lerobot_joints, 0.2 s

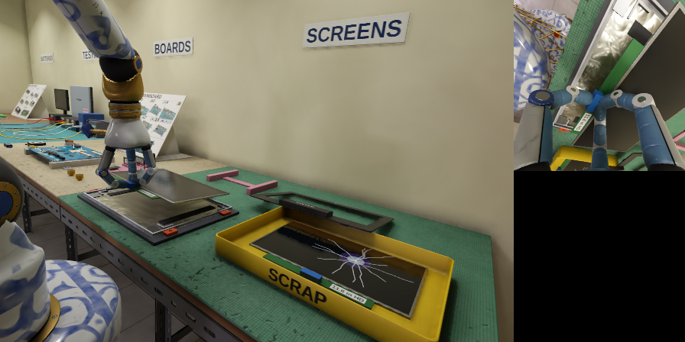R joints -31 -3 -1 130 -2 49 32, 337 155 51, 8 2 -100, 100 -1 8, 6, tips 0 -19 132, 5 4 133, -5 4 133. Torso joints 376. Base. Camera 30 -413 247, 78 59 -23, 62 -78 8
{"j1.pos": -31.1, "j2.pos": -3.4, "j3.pos": -0.9, "j4.pos": 129.9, "j5.pos": -1.7, "j6.pos": 49.2, "j7.pos": 31.5, "grip.pos": 4, "thumb_x.pos": 0.0, "thumb_y.pos": -19.1, "thumb_z.pos": 131.9, "index_x.pos": 4.9, "index_y.pos": 4.4, "index_z.pos": 132.9, "middle_x.pos": -5.5, "middle_y.pos": 4.5, "middle_z.pos": 132.6, "t1.pos": 375.8, "forward.pos": 0.0, "left.pos": 0.0, "turn_left.pos": 0.0}

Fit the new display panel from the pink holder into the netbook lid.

{"j1.pos": -31.8, "j2.pos": -4.8, "j3.pos": 0.2, "j4.pos": 133.3, "j5.pos": -1.7, "j6.pos": 47.4, "j7.pos": 33.4, "grip.pos": 6, "thumb_x.pos": 0.0, "thumb_y.pos": -2.5, "thumb_z.pos": 121.0, "index_x.pos": -15.5, "index_y.pos": -9.0, "index_z.pos": 111.0, "middle_x.pos": 14.2, "middle_y.pos": -8.5, "middle_z.pos": 111.8, "t1.pos": 375.8, "forward.pos": 0.0, "left.pos": 0.0, "turn_left.pos": 0.0}
